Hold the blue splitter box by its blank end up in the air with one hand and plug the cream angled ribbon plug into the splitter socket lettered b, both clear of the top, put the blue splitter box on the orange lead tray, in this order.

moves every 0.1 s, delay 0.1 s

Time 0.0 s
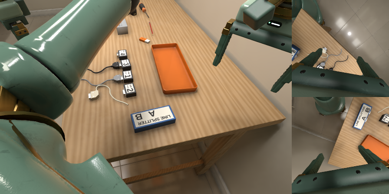C550 R549555313500600500425500566110e576504245 L413563350500600499430501571110e484524342

hold
R500502500 L500502500
R500508500e502505501 L500507500e501508503
R501516500e504512502 L500514500e502516505
R501523501e506516503 L501521501e502521507
R501524501500500501500e507518504 L501524500500500501500e502523507
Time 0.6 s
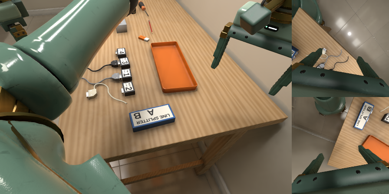C550 R547557311500600500425500566110e576503244 L412564348500600499430501571110e482525342

R500522499e508519504 L500522499e502522508
R500520499e507518504 L500520500e501520508
R500521500e507519504 L499521500e500520509
R500522500e508520505 L499521500e500521509
R499521499e508520505 L500521499e500520509
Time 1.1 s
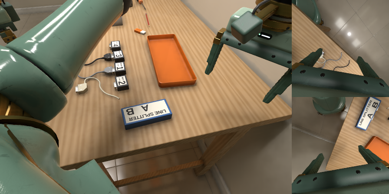C550 R543557307499600500425500566110e575500242 L408565344499600499430500571110e479524342

R499520499e507519505 L500521499e500520509
R499519499e507518504 L499520499e499520509
R499517499e507517504 L499518499e499517509
R499512498e506515503 L499514498e498513508
R499505498500500499500e503507501 L499507498500500499500e498506505
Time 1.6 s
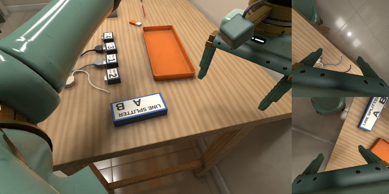C550 R538555302499600500425499566110e575498239 L403563339499600499430500571110e474522342

R499500498
L498499499
hold
hold
L500500499500501500500
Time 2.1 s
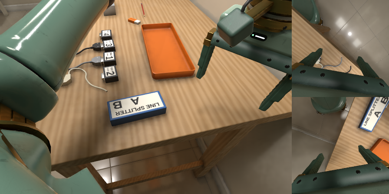C550 R537553301500600500425500566110e574498239 L401562338500600499430501571110e472521342

R498500500500501501500 L500499499500507500500
R497501500499501502500 L500499500500514500500
R495502501498502503500 L500500500500522500500
R493503501498503504500 L500500499500529500500
R491503502497504505500 L500500499500535500500
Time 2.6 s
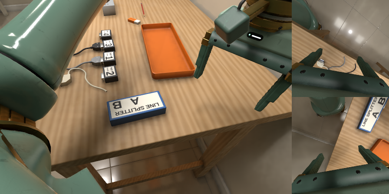C550 R535554301495600497427498568110e574499240 L402562338500600499457501590110e473516340

R490504502496504506500 L500499499501538500500
R489505502496504506500 L500499500501539500500
R489504503496504506500 L500499500500540500500
R490504503497504506500 L500499500500540500500
R489505503497504506500 L500500499500540500500
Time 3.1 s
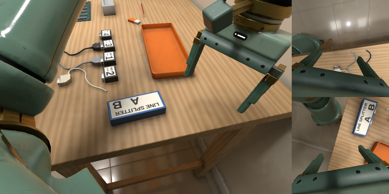C550 R529557303484598491433496574110e572504244 L402562338501600499531500595110e474503336

R489505502496504506500 L500499499500539501500
R490504502496505507500 L499499499500539501500
R490504503496505507500 L500499499500540500500
R490504503496504506500 L500499499500540500500
R489504503497504506500 L500500500500540500500
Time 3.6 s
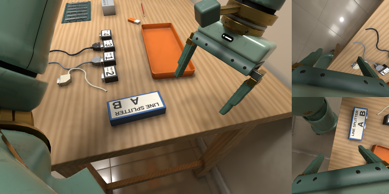C550 R523559305471594485440494580110e570510247 L402562338500600499589500546110e471490329

R489504503497504506500 L500499500500540500500e493481487
R490504503496504506500 L500499499500540500500e495491493
R490504503496505506500 L499499499500538500500e497496497
R489504503496505507500 L500500500500534500500e498498499
R489503503497504507472 L500500499500530500460e500500500
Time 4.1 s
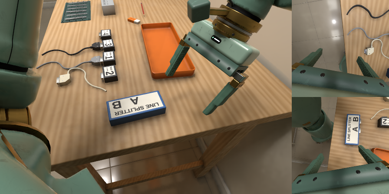C550 R518561306460590481447494585110e569514250 L401561338500600499598499480110e469485325

R490503503497504506500 L503501499500524500460e504504502
R490504503496504506500 L508502499500520500460e508502499
R490504503496504506500 L514503499500518500484e511498494
R489503503496504506500 L519504499501518500500
R490503503496505506500 L523505498500518499500
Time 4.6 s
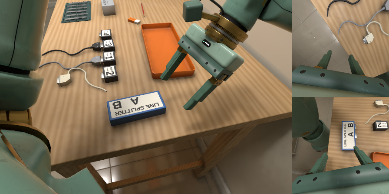C550 R512564308448583478454494589082e567520252 L406563338500600499581499441054e472485324

R490504503497505506500 L526506498500518499500
R489504503497504506500 L527506499500518500500
R489503503496504507500 L528506498500518500500
R490503504496505507500 L528507498500517500500
R490503504496505506500 L527506498500516500500
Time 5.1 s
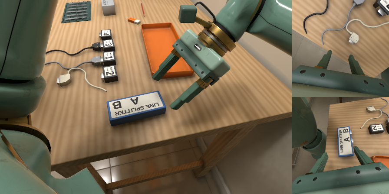C550 R506566311435573477464497593082e565528254 L422567337500600499553500415054e484482314

R490503504497504506500 L524505498500514499500
R490503503497504506500 L521505499500512499500
R491503503497504505500 L517504499500510500500
R492503503497503505500 L514503499500509500500
R494502502498503504500 L509502499500506499500
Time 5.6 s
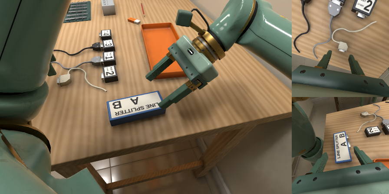C550 R501568313427565478470499595082e563533255 L433570337499600499533500406054e490481309

R496500501499502502500 L505501500500503499500
hold
hold
R500500499 L500500499
hold
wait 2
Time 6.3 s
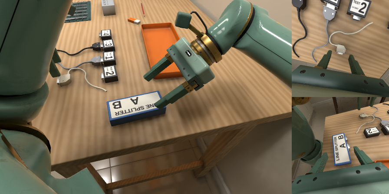C550 R500568313425562478472500596082e562535255 L435570337500600499529499404054e491481307

hold
hold
R499499499 L499498499
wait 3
R499504499 L499505498501501500500
R498510498 L499510497
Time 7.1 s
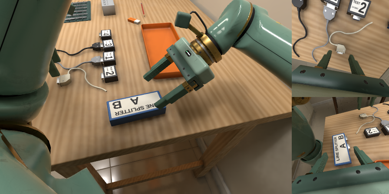C550 R500568313425562478472500596082e562535255 L435570337500600499529499404054e491481307

R498515498 L499515497501501500500
R499519498 L498518498
R499519498 L498518499500501500500
R500516499 L500516499
R500511500 L500511499
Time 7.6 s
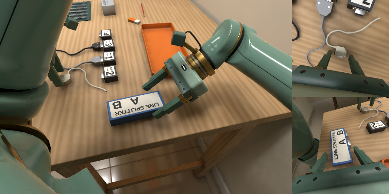C550 R499578312425562478472500596082e563541255 L434580336500600500527500404054e489484313

R500507500500500500460 L500507499500500500460
R500504499500500500460 L500504499500500500460
R500502499500500500460 L500502499500500500460
R499502499500500500490
R499502500500500500490
R499502500500500500490
hold
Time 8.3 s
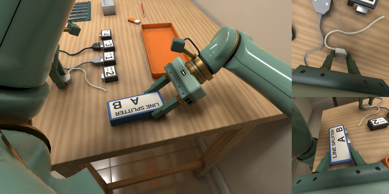C549 R500580313425562478472500596059e563542255 L434582336500600500527500404039e489485315

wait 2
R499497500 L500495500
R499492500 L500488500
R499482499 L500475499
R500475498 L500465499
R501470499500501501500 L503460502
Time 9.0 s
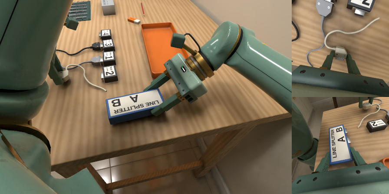C550 R499576312425562478472500596059e563539255 L434576336500600500527500404039e490482310

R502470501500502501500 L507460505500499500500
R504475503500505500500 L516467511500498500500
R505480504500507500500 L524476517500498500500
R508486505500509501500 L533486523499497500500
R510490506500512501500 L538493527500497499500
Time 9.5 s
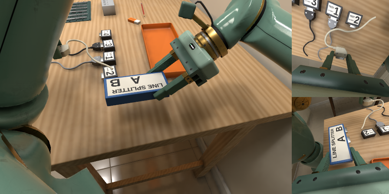C550 R502562314423563485481500598059e568532253 L443557342499600500530501405039e498481298

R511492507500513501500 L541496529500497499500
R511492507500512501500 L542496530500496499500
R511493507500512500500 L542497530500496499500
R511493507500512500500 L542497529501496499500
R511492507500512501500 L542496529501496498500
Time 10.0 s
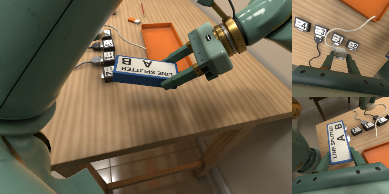C550 R508558318422562504505500600059e577532248 L465555358499600499537500407039e506490299

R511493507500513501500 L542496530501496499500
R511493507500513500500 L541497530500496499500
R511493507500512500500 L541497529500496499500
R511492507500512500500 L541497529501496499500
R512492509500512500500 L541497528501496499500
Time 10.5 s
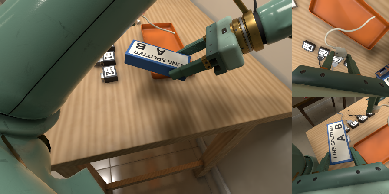C550 R513555322424562520527501596059e582531244 L486553373499600499544500410039e508496304

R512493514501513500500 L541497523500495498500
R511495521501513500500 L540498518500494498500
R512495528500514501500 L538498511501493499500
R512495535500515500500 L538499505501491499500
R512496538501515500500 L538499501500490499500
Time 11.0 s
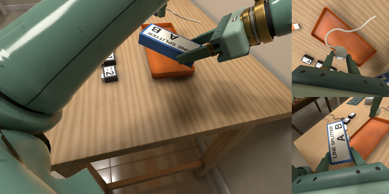C550 R520552332432562539550501587059e583529244 L508552385500600500553500415039e507504313

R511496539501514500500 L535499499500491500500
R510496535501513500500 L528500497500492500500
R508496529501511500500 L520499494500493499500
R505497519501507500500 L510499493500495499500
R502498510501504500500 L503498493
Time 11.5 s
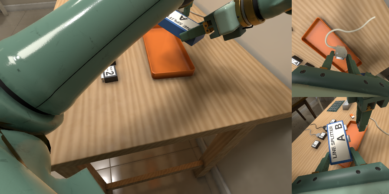C550 R526551352443562554570501572059e570527251 L525552384500600500567500425039e508510315

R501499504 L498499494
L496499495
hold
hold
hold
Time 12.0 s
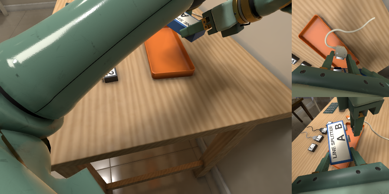C550 R527551355445562556572501569059e568526253 L525552382500600500568500427039e510509312

hold
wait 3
R501498500500501499500 L502498499501500500500
R504498500499502499500 L504497499501501500500
R507498501498503500500 L508497499502503501500
R510498501498504499500 L511497499502505502500
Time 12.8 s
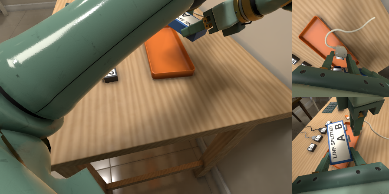C550 R529550355447563557574501567059e567526253 L527551382499600501567501425039e510509312

R512499501497505499500 L514496499502506502500
R514498501496506499500 L515496500503506501500
R513498502496505499500 L515496500503505501500
R511498501497504499500 L513496499502505501500
R507498501498503499500 L509497499502504501500
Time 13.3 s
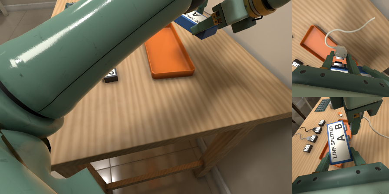C550 R536550356454569556580504560059e565523253 L535550382496600506558507419039e509511314

R505498500499503499500 L506498499
R502499500
hold
hold
hold
hold
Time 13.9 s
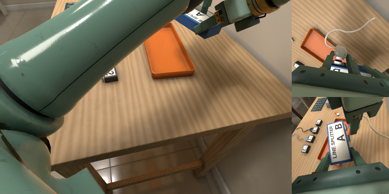C550 R537550357456570557582504558059e564522254 L537549382496600507557508418039e509511314

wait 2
L499498499500501501500
L498497499499501502500
L497497499499501502500
L496498498499501501500
L495498497499500501500
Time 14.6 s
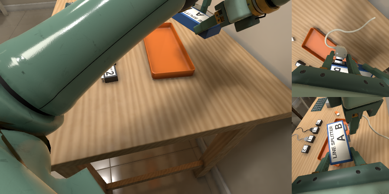C550 R537550357456570557582504558059e564522253 L536549382493600506555508417039e508511315

L495498496500499501500
L494499496500498501500
L494499496500498501500
L494498496499497501500
L493498496499497501500
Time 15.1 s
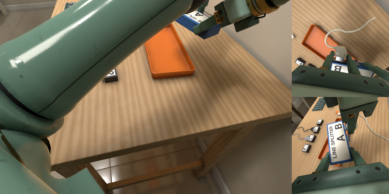C550 R537550356455570556581505559059e564522254 L533549381492600506557509419039e510510313

L493499495499497501500
L493499495499497502500
L492498495
L492498494499498501500
L493498494
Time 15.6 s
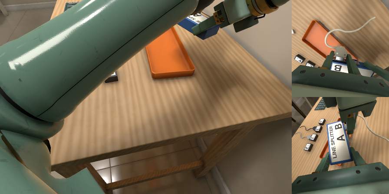C550 R535550355452569554578505562059e564523254 L531548379491599505561509421039e511510310

L494498495
hold
hold
hold
L496499496
L495499495
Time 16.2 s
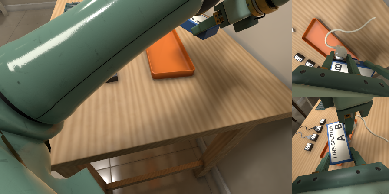C550 R535550355452569554578505562059e564523254 L530548378491599504561509422039e512509309

L494498495
L494498494498499502500
hold
hold
hold
hold
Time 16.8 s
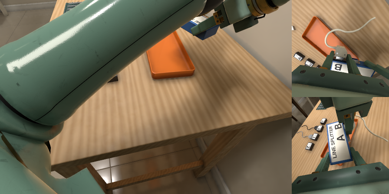C550 R535550355451569553577506563060e565523253 L529548378491599504563509423039e513509308

L495499495
hold
L495498495
hold
hold
L496499495
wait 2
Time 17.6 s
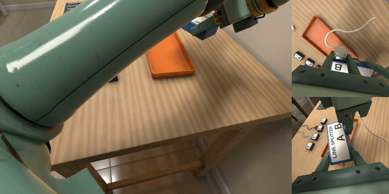C550 R534550354451569553577506564060e565523253 L528548378491599504563509423039e513509307

L498499496
L500499497499502501500
L502499499499503501500
L505499500499504500500
L506500501499505499500
L507499502500505499500
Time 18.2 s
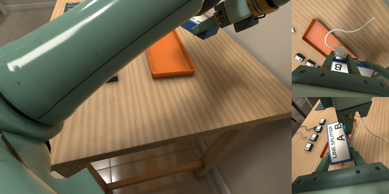C550 R536550355453569555579505561060e565522253 L531548379491599505560509421039e512510310

L507499502500505499500
L507499502500505499500
L507499502500504499500
L505499502501503498500
L503499501
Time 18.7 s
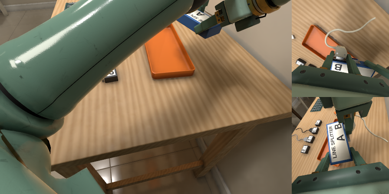C550 R538550357457570558582504556060e565522253 L534548381493600505555509417039e510510313

hold
hold
R496499497500497501500 L498499498500499500500
L495499496499497501500
L493498495499496501500
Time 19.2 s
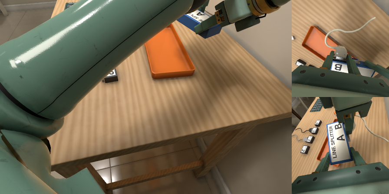C550 R537550357456570557582504557059e564522253 L533549380493600505556509418039e510510312

L491498494499496501500
L490498493499495501500
L490498492498495501500
R505499503 L490498492498496502500
L491498493498496502500
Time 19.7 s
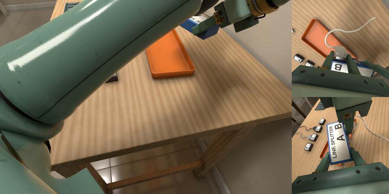C550 R535550355452569554578506562059e564523254 L530548378492600504562508422039e512510309

L493498494
L495499495
L499499497498501501500
L503499499499503500500
L505499501500504500500
